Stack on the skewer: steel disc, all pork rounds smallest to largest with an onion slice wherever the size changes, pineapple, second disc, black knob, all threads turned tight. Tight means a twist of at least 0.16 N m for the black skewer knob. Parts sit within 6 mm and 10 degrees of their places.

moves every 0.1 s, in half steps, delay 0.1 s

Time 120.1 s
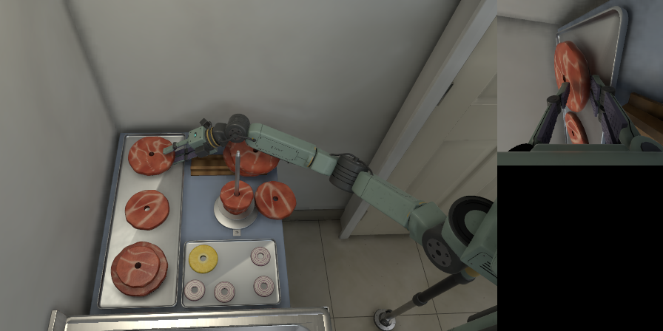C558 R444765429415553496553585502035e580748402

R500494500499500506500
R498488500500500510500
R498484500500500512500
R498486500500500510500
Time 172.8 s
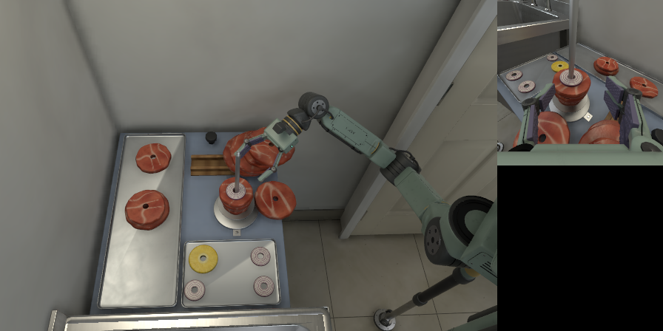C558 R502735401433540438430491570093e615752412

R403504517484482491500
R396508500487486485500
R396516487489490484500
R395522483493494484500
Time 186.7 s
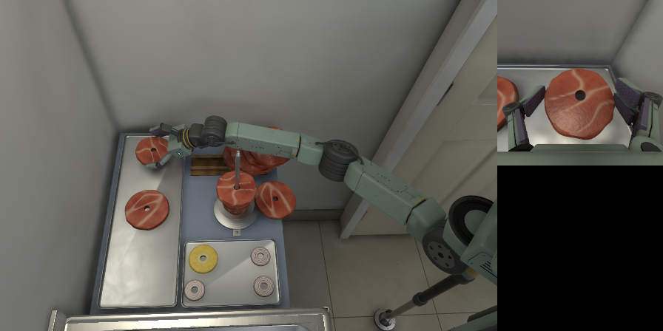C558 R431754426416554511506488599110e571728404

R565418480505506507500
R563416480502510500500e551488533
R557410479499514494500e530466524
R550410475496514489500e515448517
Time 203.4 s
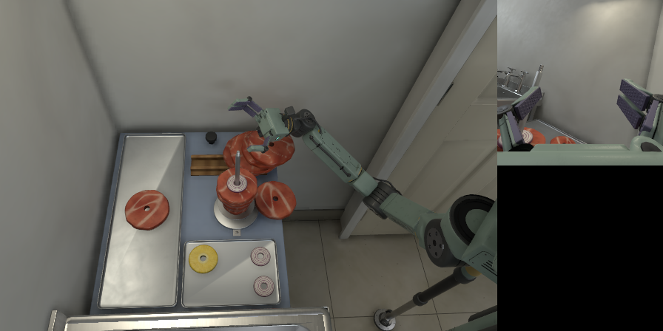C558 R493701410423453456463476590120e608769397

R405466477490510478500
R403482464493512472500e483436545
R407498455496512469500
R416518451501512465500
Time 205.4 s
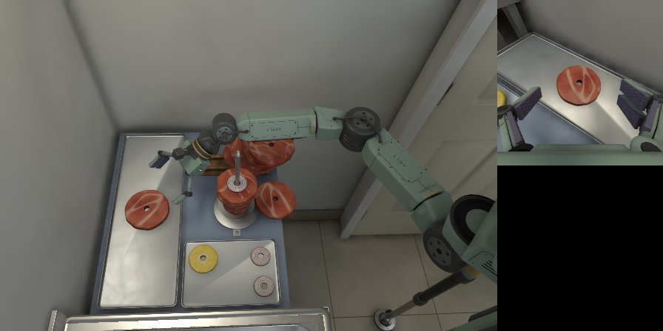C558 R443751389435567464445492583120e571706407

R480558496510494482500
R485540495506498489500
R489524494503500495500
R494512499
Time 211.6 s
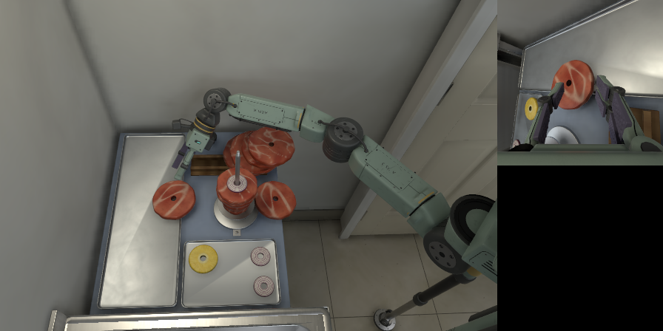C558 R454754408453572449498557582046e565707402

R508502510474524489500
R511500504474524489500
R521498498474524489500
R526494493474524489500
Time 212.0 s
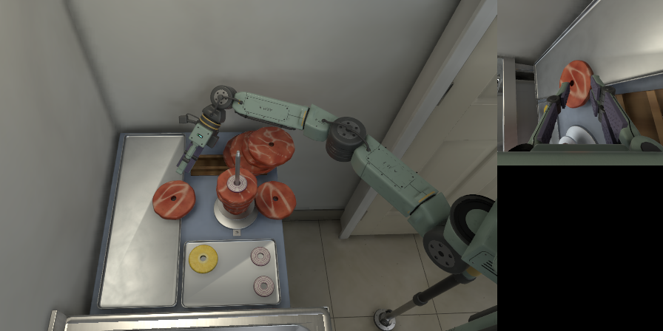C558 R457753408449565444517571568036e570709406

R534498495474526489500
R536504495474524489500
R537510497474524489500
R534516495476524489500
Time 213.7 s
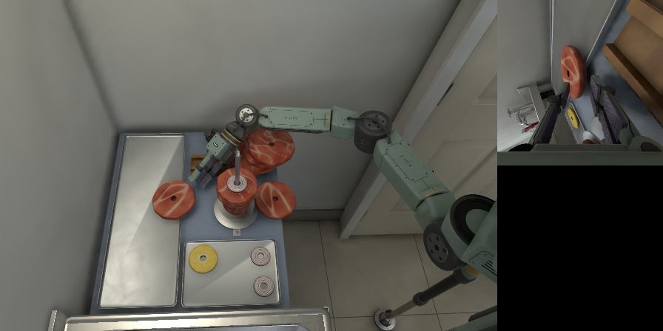C558 R466762403439555443545584531036e590716416

R479518484
R477516483
R480512486
R484506487
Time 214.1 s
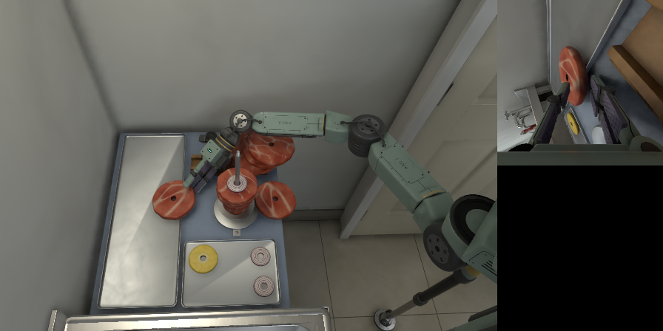C558 R461766400439555442545584531036e585718414

R491502492
hold
R498496500500500502500
R498494500497500505500
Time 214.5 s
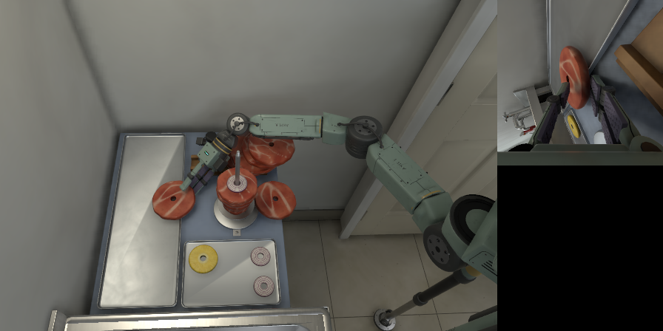C558 R460766399439554443545584531036e584718414

R498488500493500507500
R498484498490500508500
R500486498492500509500
R500492500495500507500
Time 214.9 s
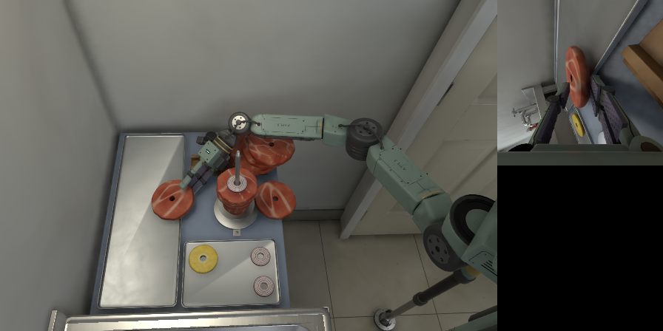C558 R460763398436547440540588526036e586721414

hold
hold
hold
R500500500500500500480
hold
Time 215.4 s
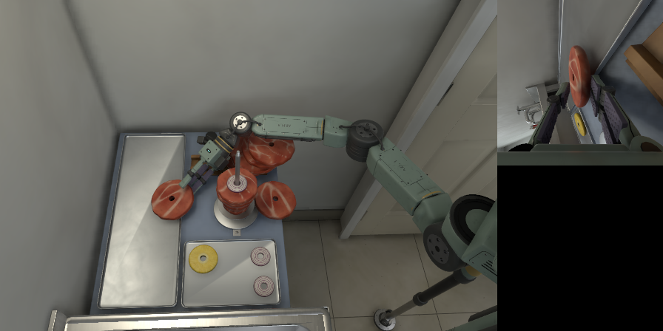C558 R459763399435546439539589525036e586722414

hold
hold
hold
hold
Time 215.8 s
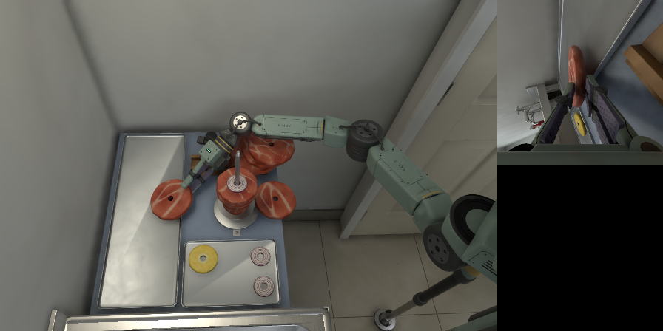C558 R459763399435546439539589525018e586722414

hold
hold
R500492498498500502493
R498484498497500505500
R498476500495500507500
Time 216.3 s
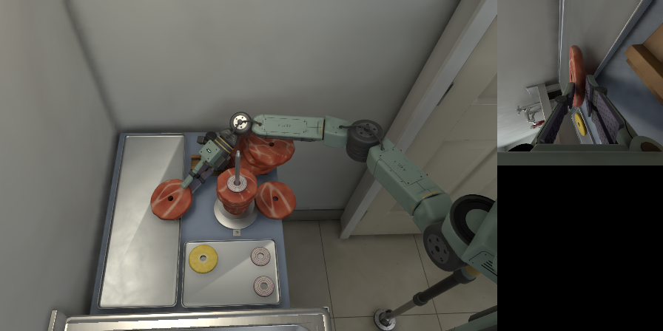C558 R459762398434544439537590524017e587723414

R498472500493500507500
R498470498492500509500
R497462495492500509500
R501448496495502505500
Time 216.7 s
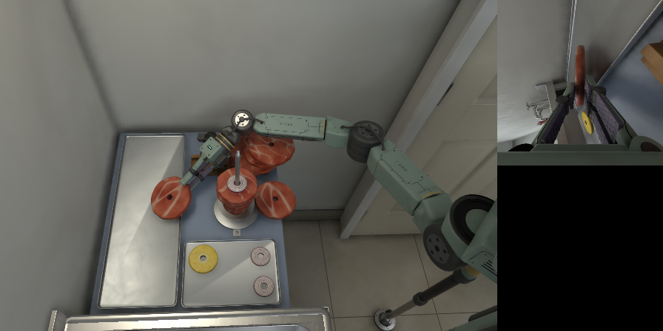C558 R459756398432537437532593519015e588724414

R507436497498504502507
R515418497500508500500
R522404492502510500500e544426523
R529398489502512498500
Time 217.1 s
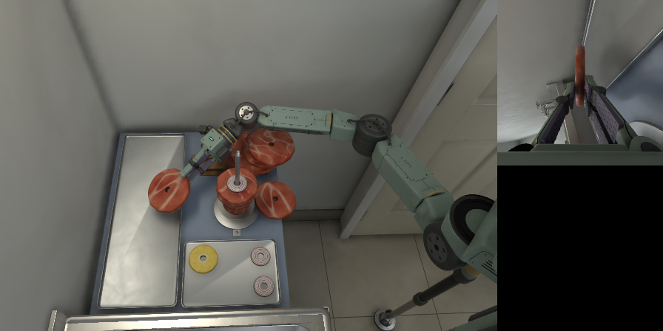C558 R461740397429536440532593517015e595712418

R531398490502516498500
R533400490504516499500
R537400489504516499500
R541400488502518500500
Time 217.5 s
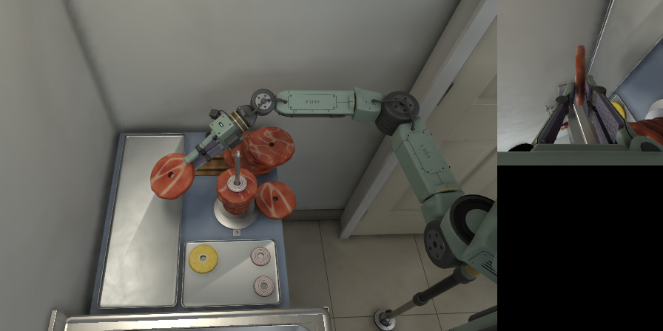C558 R468718395423539450536592516015e607691420

R541404488502518502500
R539402487501516506500
R539406487498514510500
R550416486495512517500
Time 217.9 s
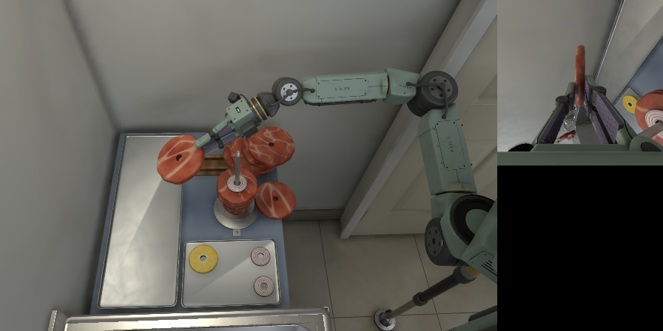C558 R476699392416539461536592513015e617675417

R569430483493508523500
R587454483491506525500
R597476485491504525500
R603492486491502525500
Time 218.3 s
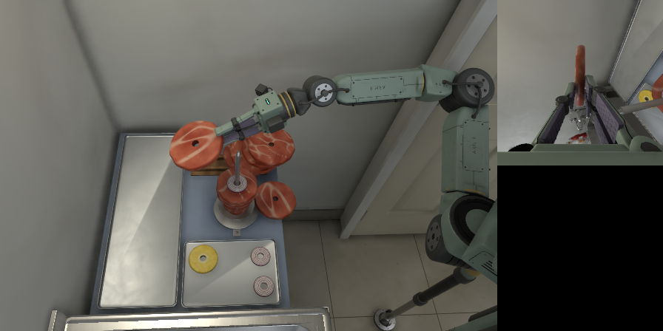C558 R493684388408522467521598506016e643675414

R598502491491498525500
R576510505491492527500
R547520518491486527500
R509532526495484517500
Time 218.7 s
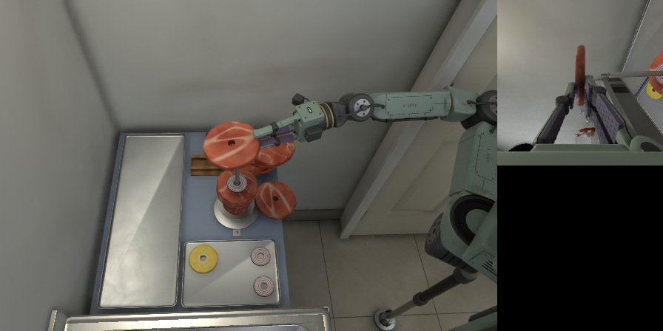C558 R511684387406505465505600500016e657694415

R484538527498484510500
R491530516501490504500
R507520505
hold
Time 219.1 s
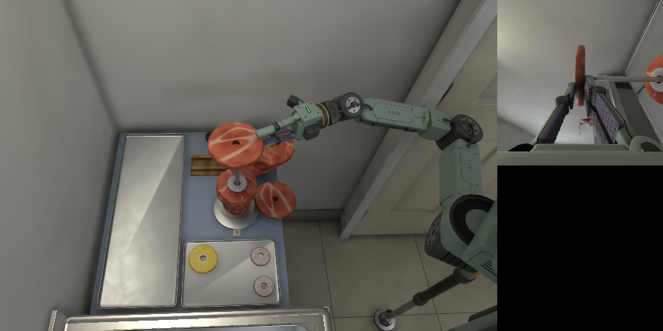C558 R512692392410496456497600498015e654719416

hold
R500500500
hold
hold
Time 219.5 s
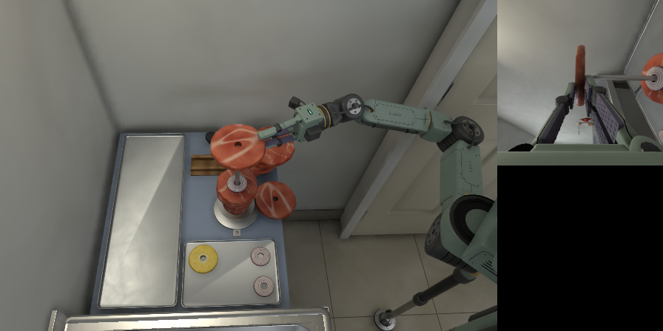C558 R512692392410497456497600499015e654719416

hold
R500510500e498518498
R498524500e495528497
R498534500
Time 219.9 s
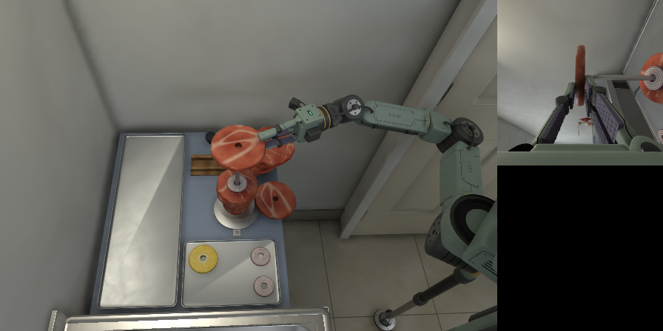C558 R512695392410497456497600499015e654721416

R500540498
R502550498
R500562500
R500580500
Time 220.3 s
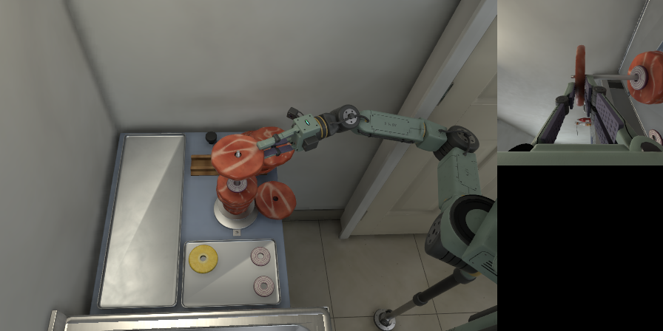C558 R512706392410496456497600498015e655730414

R500594500
R500590500
R500578500
R500556498
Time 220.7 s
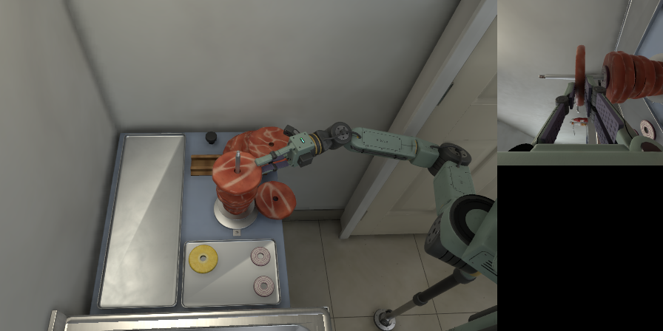C558 R512726392410496456497600498015e656744408

R500534500500500500510
R500516500500500498506
hold
hold
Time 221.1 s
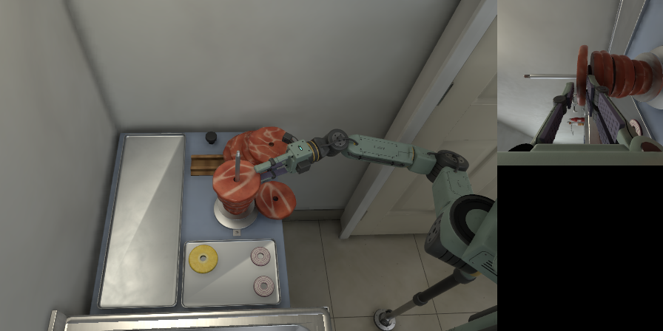C558 R512730392410497456497600498022e656746407

hold
hold
R511498506
R526498513
R544500523
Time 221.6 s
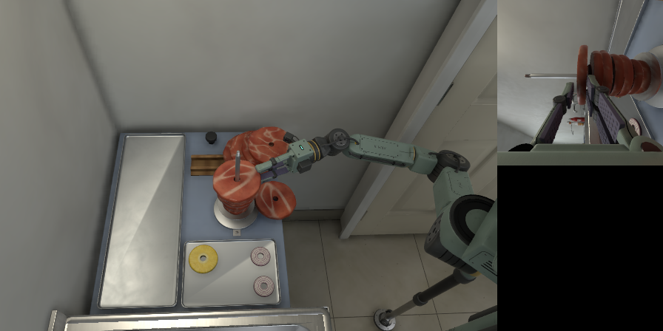C558 R515730393410497456498600498022e658746406

R559504530
R563522531503500495500
R559542530505500487512
R555556531505498483500
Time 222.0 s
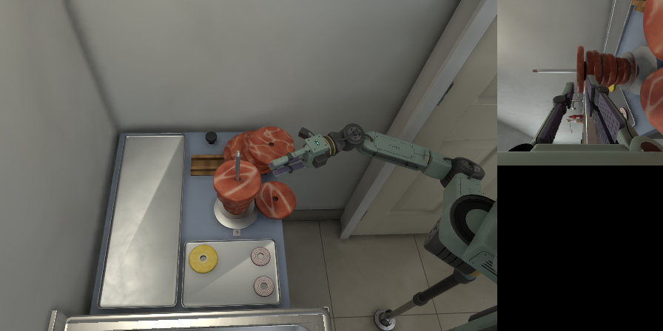C558 R528735399410502456502600500022e669746400

R555564531507498483500
R559572522506502489500
R564576509505506497500
R562578498504508501500
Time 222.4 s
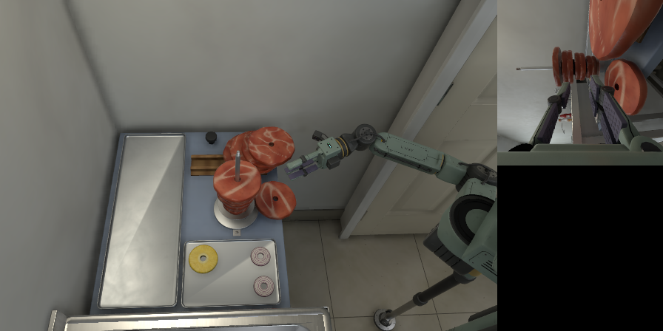C558 R540748404410510458510599504034e676746395

R556580493504508501500
R543582488504508501500
R526574485504508501500e511540443
R503552486e502528468
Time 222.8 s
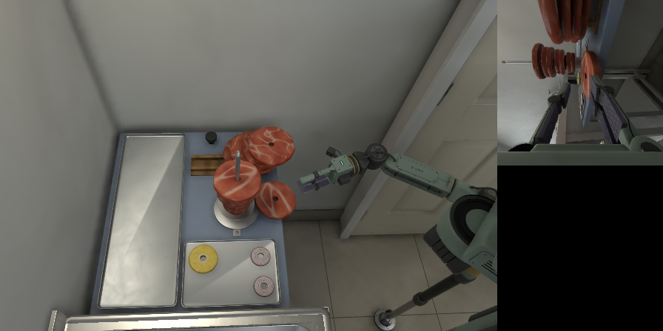C558 R551768402407510465508599506034e685757375

R490530490
R491512494
R496502499
hold
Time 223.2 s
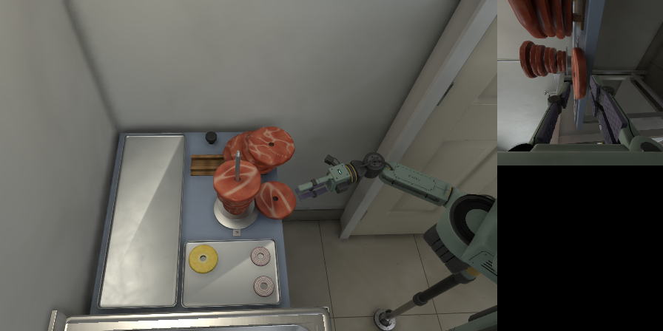C558 R550772400407510465509599506034e684759375

hold
R500500500
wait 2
R491502496
R482502490
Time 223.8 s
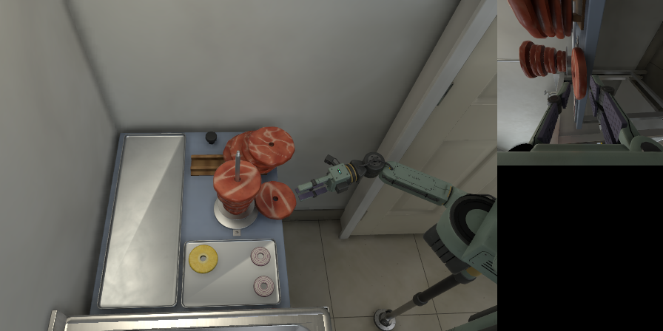C558 R549772400407511465509599507034e684759375

R476504489
R473504491
R475502491
R483502493
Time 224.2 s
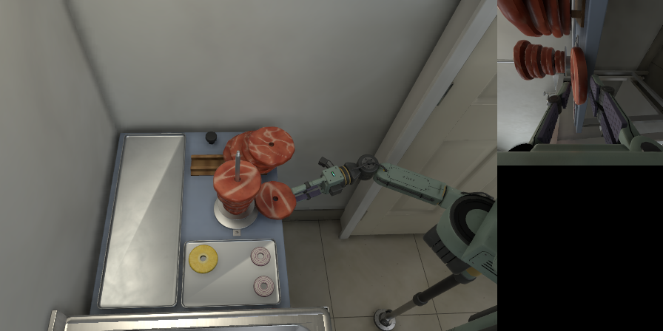C558 R543772398407510465509599506034e681760378

R491502496502502500500
hold
hold
R500500500500500500482
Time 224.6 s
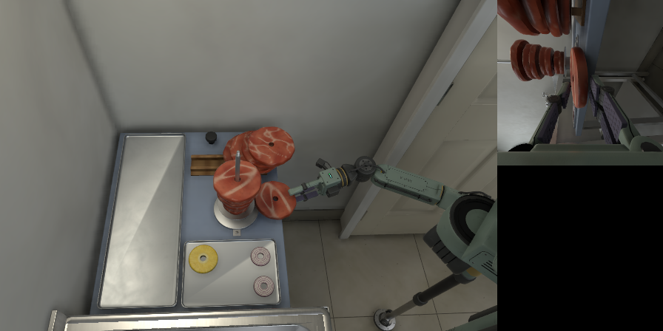C558 R542773397407511466509599507034e680760378

hold
hold
hold
hold
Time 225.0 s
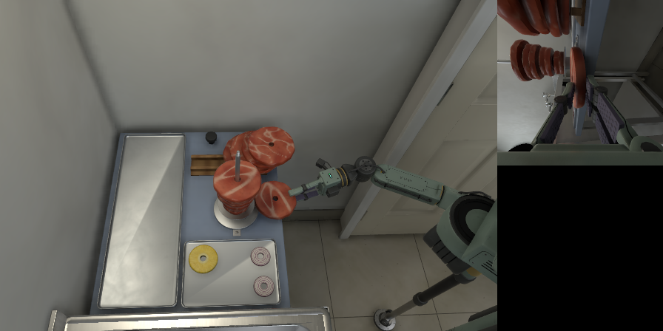C558 R542773397407511466509599507018e680760378

hold
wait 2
R500490500500500500494
R500480500
R500476498
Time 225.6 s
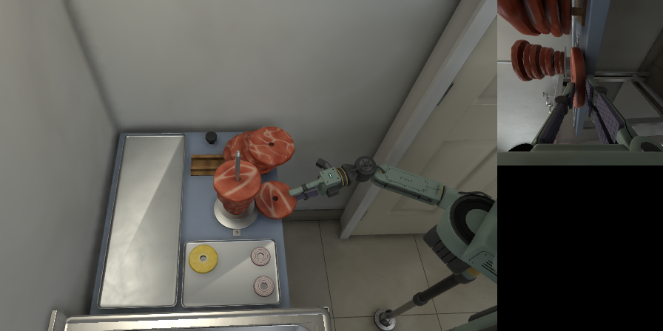C558 R542771397407510466508599507017e681759379

R500472498
R500466500
R502460500
R515452497498498502500
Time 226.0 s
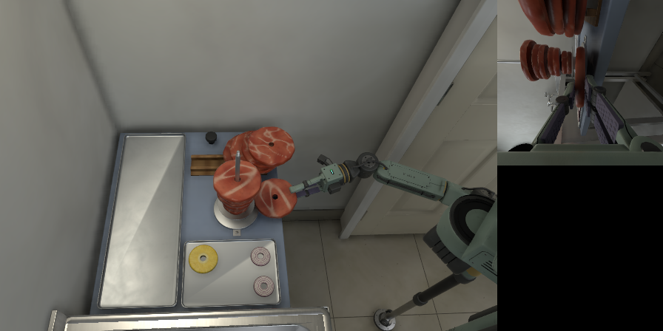C558 R542765397407511466509599507015e682755381

R530440494498494502500
R535424499498490502500
R531406506496486501500e509464518
R522398513496484501500e498462532
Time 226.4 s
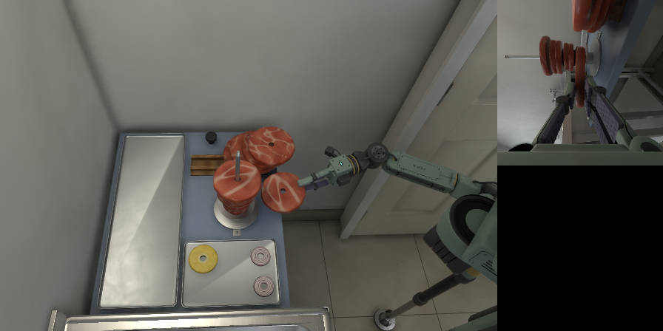C558 R548750397409511461509599506015e686746384

R513396515496484501500e488460540
R502394511495488505500
R493396503494494509500
R479396492493500513500
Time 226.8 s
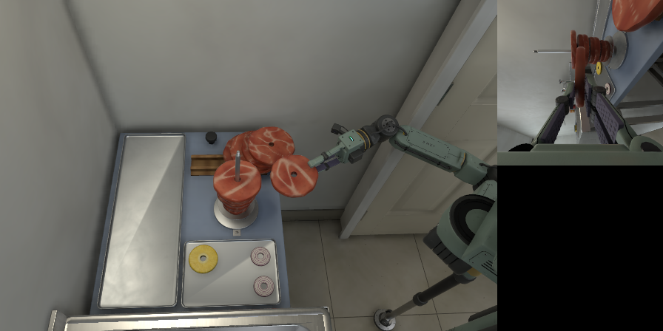C558 R550727399413509451508600504015e683737392

R466400485495506515500
R456402485493506517500
R453406491493502515500
R443412491493502515500
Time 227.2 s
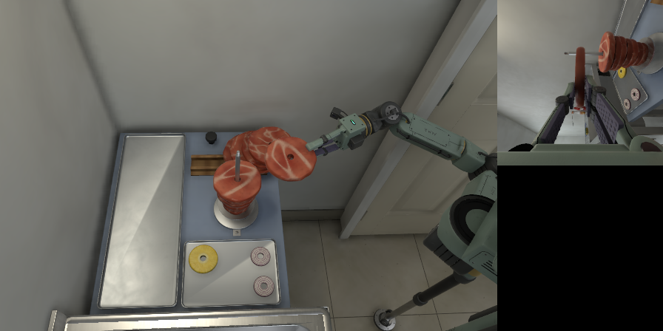C558 R542705396412498453498600500015e677733400

R431416486493504513500
R424434485
R415454487498504502500
R418494490501504494500
